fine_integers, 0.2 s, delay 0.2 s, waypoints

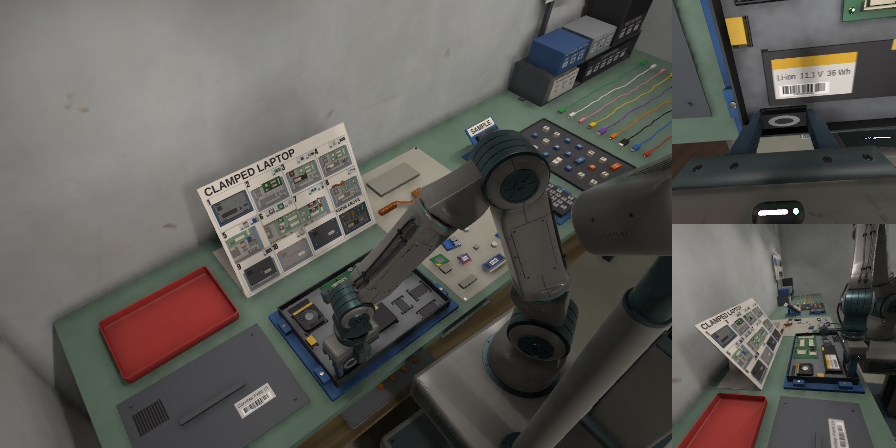R 258 319 41, 0 0 -100, 6 -100 0, 55. Base. Camera -131 597 986, 58 -37 -73, -56 -83 -2
25799,31857,4093,-31399,-887,-70,5470,0,0,0

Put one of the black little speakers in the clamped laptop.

25791,31772,2765,-31420,-724,26,4491,48,1,8
